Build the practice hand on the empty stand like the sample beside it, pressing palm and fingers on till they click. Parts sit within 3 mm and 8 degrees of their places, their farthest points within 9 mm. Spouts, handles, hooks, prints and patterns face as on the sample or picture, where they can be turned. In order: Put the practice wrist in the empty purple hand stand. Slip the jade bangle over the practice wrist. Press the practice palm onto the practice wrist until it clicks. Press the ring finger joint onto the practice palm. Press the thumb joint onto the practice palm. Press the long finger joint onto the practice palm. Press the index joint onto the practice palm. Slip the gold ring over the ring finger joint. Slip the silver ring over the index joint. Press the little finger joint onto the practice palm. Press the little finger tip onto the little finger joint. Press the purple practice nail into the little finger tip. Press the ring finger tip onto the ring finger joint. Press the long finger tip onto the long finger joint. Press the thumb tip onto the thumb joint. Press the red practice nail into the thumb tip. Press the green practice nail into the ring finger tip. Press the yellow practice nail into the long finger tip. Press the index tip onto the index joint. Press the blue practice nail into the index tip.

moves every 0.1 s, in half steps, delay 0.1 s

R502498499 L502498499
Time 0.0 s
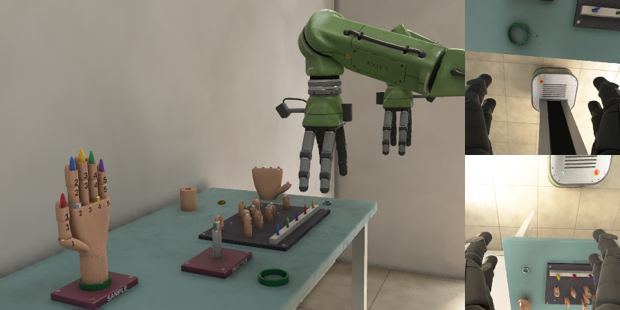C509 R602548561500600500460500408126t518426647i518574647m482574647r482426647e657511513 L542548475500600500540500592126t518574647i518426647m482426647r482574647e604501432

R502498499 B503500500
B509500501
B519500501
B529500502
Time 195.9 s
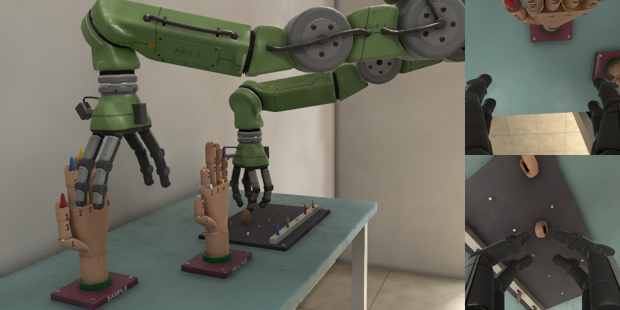C509 R509579550500600500446500584028t519478646i518522647m482522646r482478646e583496537 L458543440501600500553500585126t518574647i518426647m482426647r482574647e534488446

R504532501
R503520501t500502500i500497500m500498500r500502500
Rt500505500i500495500m500496500r500504500
hold
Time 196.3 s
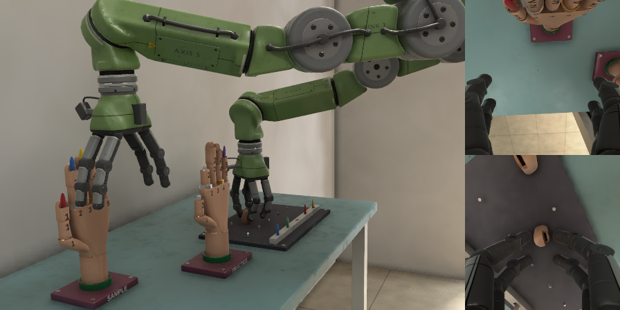C509 R509586550500600500446500584026t519479646i518521647m482521646r482479646e582499538 L458543440501600500553500585126t518574647i518426647m482426647r482574647e534488446

Rt500505500i500495500m500496500r500504500
Rt500505500i500495500m500496500r500504500
Rt500505500i500495500m500496500r500504500
Rt500499500i500500499m500496501r500504501
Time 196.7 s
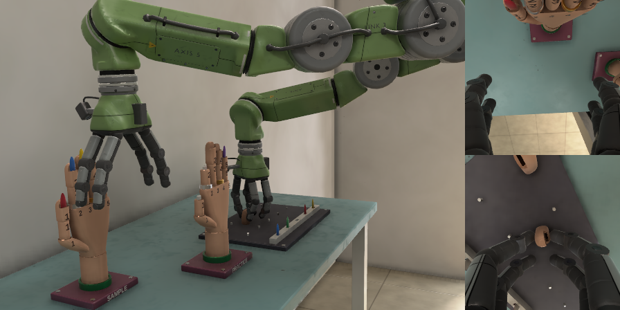C509 R509586550500600500446500584016t519484647i518517647m482516646r482484646e582499538 L458543440501600500553500585126t518574647i518426647m482426647r482574647e534488446

Ri500500499m500496500r500504500
Rm500496500r500505500
Rm500495500r500506500
Rm500495500r500505500
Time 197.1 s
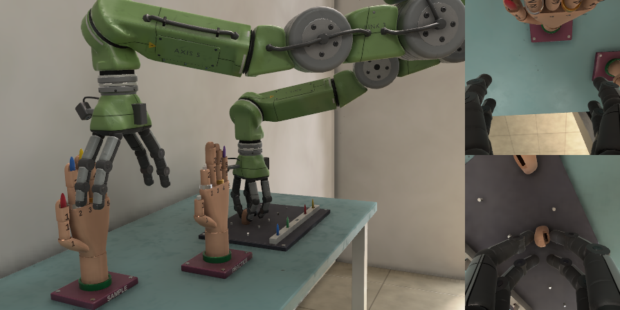C509 R509586550500600500446500584018t519483647i518517646m482512646r482488647e582499538 L458543440501600500553500585126t518574647i518426647m482426647r482574647e534488446

Rm500495500r500505500
Rm500495500r500505500
Rt500503499i500497499m500497498r500504498
Rt500509497i500489496m500490495r500511495
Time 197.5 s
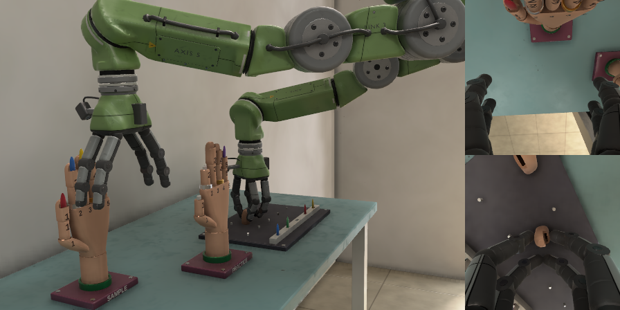C509 R509586550500600500446500584018t519483647i518517646m482507647r482493647e582499538 L458543440501600500553500585126t518574647i518426647m482426647r482574647e534488446

Rt500514495i500481493m500483491r500517491
Rt500514494i500480492m500481490r500519490
R502492499r500518490
R502482499
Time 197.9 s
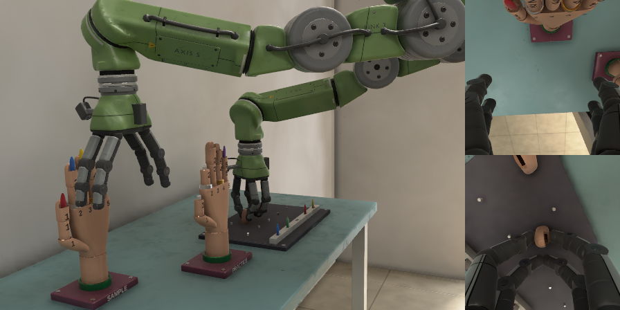C509 R509585550500600500446500584013t519485646i518514646m482506646r482495646e582499538 L458543440501600500553500585126t518574647i518426647m482426647r482574647e534488446

R502470499500504500500
R500464494500510500500
R487454479500528500500
R475450464500548500500
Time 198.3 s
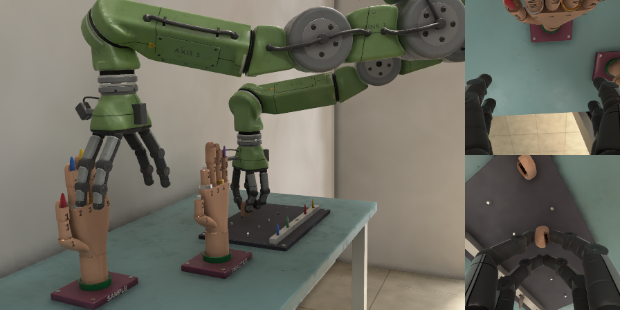C509 R509579549500600500451500587013t519485646i518515646m482506646r482495646e583497537 L458543440501600500553500585126t518574647i518426647m482426647r482574647e534488446

R463446451500562500500
R458446444500570500500
R455444439500572500500
R454446437500572500500
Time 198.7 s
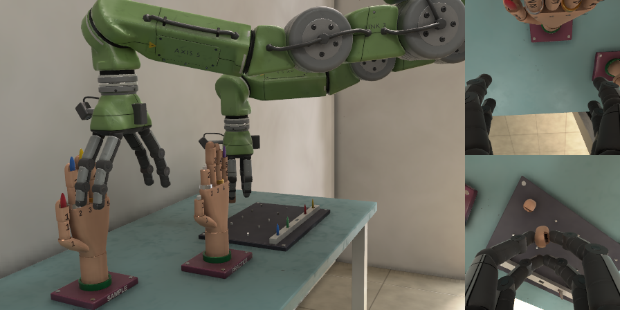C509 R500568539500600501494499600013t519485646i518515646m482506646r482495646e578494534 L458543440501600500553500585126t518574647i518426647m482426647r482574647e534488446

R455448435498572501500
R455448435498574501500
R455448435498574501500
R457450434498574501500
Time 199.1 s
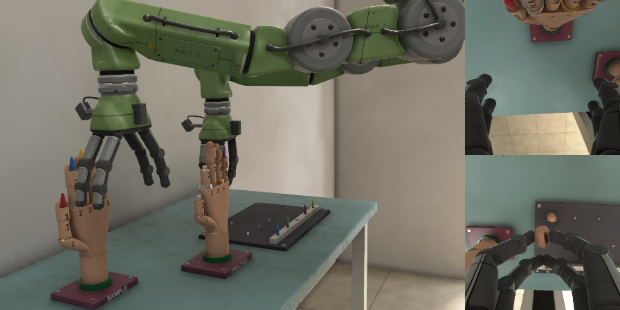C509 R490557525500600500545500589013t519485646i518515646m482506646r482495646e569490530 L458543440501600500553500585126t518574647i518426647m482426647r482574647e534488446

R459452432500572500500
R459452432500572500500
R458452430501574502500
R460454429499574503500
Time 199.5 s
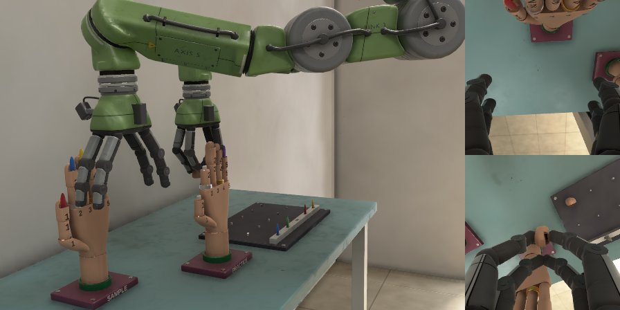C509 R481548510501600500584499554013t519485646i518515646m482506646r482495646e558484523 L458543440501600500553500585126t518574647i518426647m482426647r482574647e534488446

R465456425499572503500
R471458423498572501500
R478464419500572500500
R486472414501574502500
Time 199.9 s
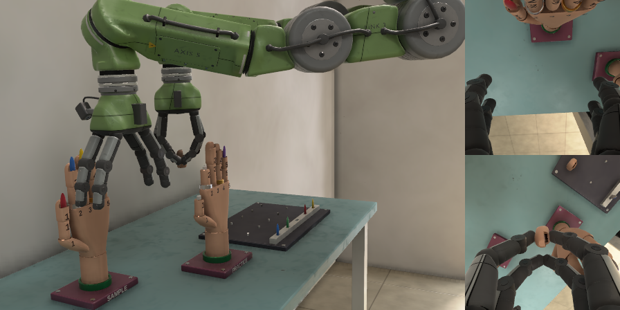C509 R473539494501600500600499504013t519485646i518515646m482506646r482495646e549477515 L458543440501600500553500585126t518574647i518426647m482426647r482574647e534488446

R505490412501574502500
R523504417499570503500
R537516433498564501500
R541522451498554501500
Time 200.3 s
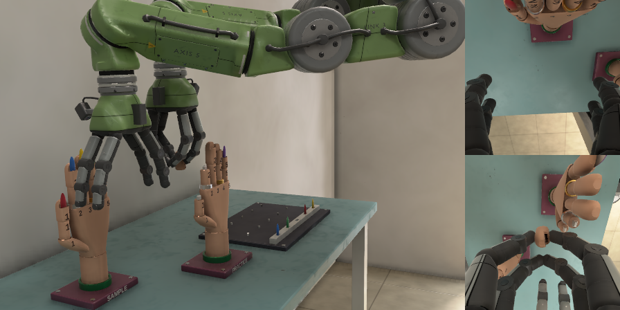C509 R474538476500600500589500454013t519485646i518515646m482506646r482495646e546474505 L458543440501600500553500585126t518574647i518426647m482426647r482574647e534488446

R534520470498538501500
R522512484498522501500
R513504494500510500500
hold
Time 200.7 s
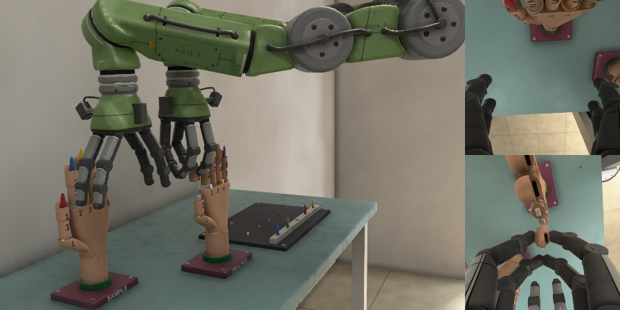C509 R479542470500600500575500434013t519485646i518515646m482506646r482495646e550480502 L458543440501600500553500585126t518574647i518426647m482426647r482574647e534488446

hold
hold
hold
hold
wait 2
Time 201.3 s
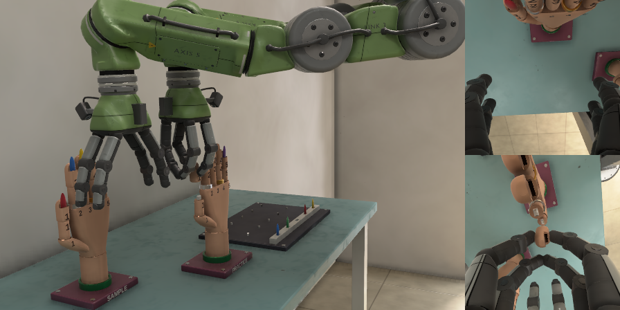C509 R479542470500600500575500434013t519485646i518515646m482506646r482495646e550480502 L458543440501600500553500585126t518574647i518426647m482426647r482574647e534488446

hold
R508504504500494500500t500520491i500471485m500472483r500527483e499516503
R510512505500486500500t500527485i500462476m500464474r500536473e505518503
R510522505500480500500t500528484i500461475m500463473r500537472
R509522503501478502500
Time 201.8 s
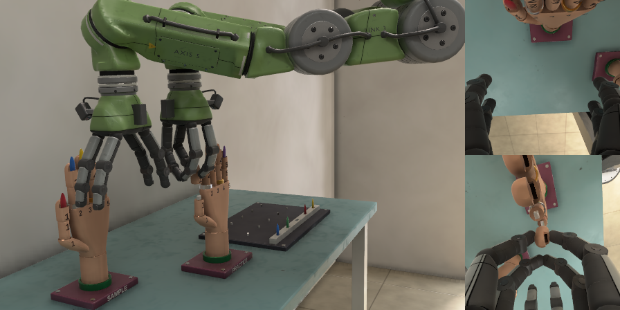C509 R480543471500600500578500437012t519486646i518514646m482505645r482496646e551483502 L458543440501600500553499585126t518574647i518426647m482426647r482574647e534489446

R510526505500484500500
R507522502500494500500i500461475
R503520503
R505520503
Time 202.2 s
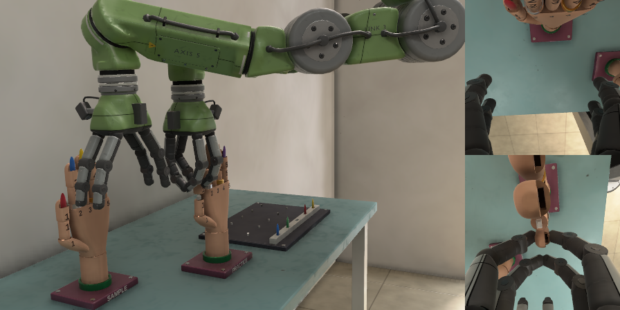C509 R481548471500600500584500446012t519486646i518514646m482505645r482496645e552485503 L458543440501600500553500585126t518574647i518426647m482426647r482574647e534488446

R506520504
R506526506
R506528506
R507532508
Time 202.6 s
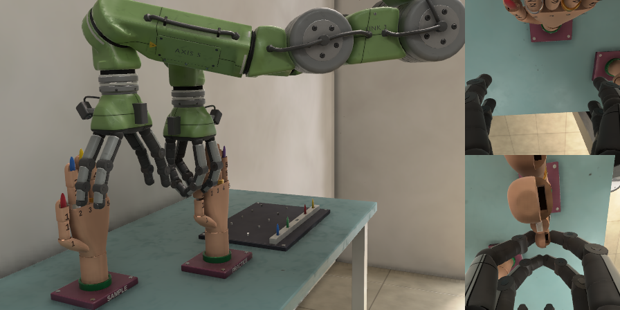C509 R481550471499600500584501446011t519487645i518514645m482505645r482496645e552485503 L458542440500600500553500585126t518574647i518426647m482426647r482574647e534488446

R506526506
hold
hold
R508514504
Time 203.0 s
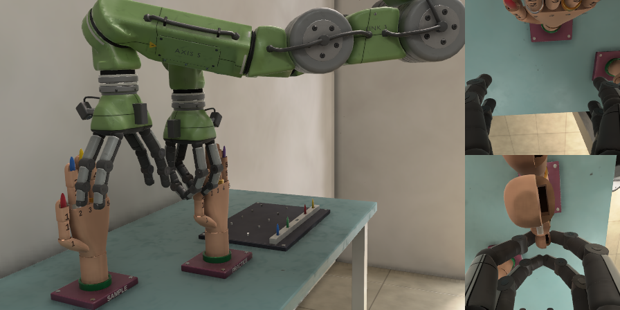C509 R481551471500600501584501446011t519487645i518515645m482505645r482496645e551485503 L458543440501600500553500585126t518574647i518426647m482426647r482574647e534488446

R507506502500498500500
R504498501
R504490501
R504490501
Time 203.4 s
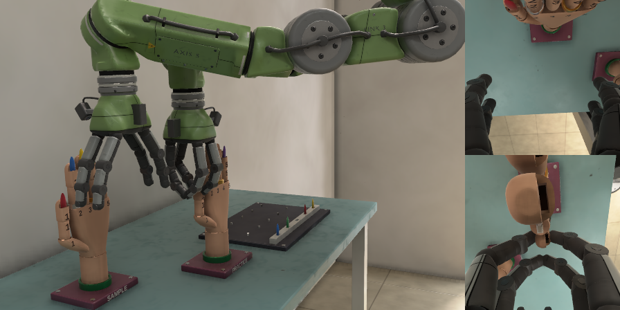C509 R481551471500600501585501447011t519487645i518514645m482505645r482496645e552485503 L457543440501600500553500585126t518574647i518426647m482426647r482574647e534488446

hold
hold
R504498501
R504498501
